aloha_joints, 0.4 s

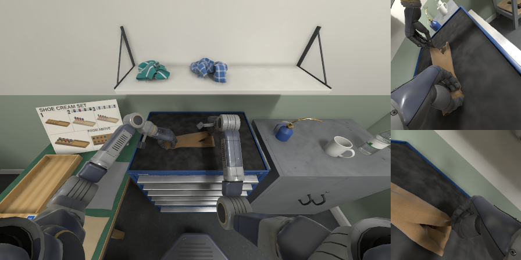R joints -29 36 24 86 -9 -74 -5, 611 -82 1026, 13 6 -99, 98 14 13, 0, tips 16 44 121, 20 58 125, 5 55 124, -12 53 122, -28 55 109. L joints 40 53 -63 73 76 -77 -62, 544 148 976, 9 2 -100, -18 98 0, 19, tips 15 -30 124, 21 -65 125, 4 -64 125, -12 -64 122, -28 -66 109. Torso joints 687. Base. Head 0 46. Camera 115 1 1549, 70 0 -72, 0 -100 0
[0.696, 0.925, -1.101, 1.278, 1.326, -1.344, -1.085, 0.20, 0.015, -0.030, 0.124, 0.021, -0.065, 0.125, 0.004, -0.064, 0.125, -0.012, -0.064, 0.122, -0.028, -0.066, 0.109, -0.498, 0.633, 0.411, 1.499, -0.158, -1.299, -0.092, 0.00, 0.016, 0.044, 0.121, 0.020, 0.058, 0.125, 0.005, 0.055, 0.124, -0.012, 0.053, 0.122, -0.028, 0.055, 0.109, 0.687, 0.000, 0.000, 0.000, 0.002, 0.798]

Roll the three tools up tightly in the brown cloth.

[0.695, 0.924, -1.103, 1.274, 1.324, -1.344, -1.087, 0.07, 0.015, -0.037, 0.124, 0.021, -0.058, 0.125, 0.004, -0.056, 0.125, -0.012, -0.056, 0.122, -0.027, -0.058, 0.109, -0.498, 0.634, 0.411, 1.498, -0.158, -1.299, -0.092, 0.00, 0.016, 0.052, 0.118, 0.020, 0.050, 0.122, 0.005, 0.053, 0.123, -0.012, 0.052, 0.122, -0.028, 0.055, 0.109, 0.687, 0.000, 0.000, 0.000, 0.003, 0.797]
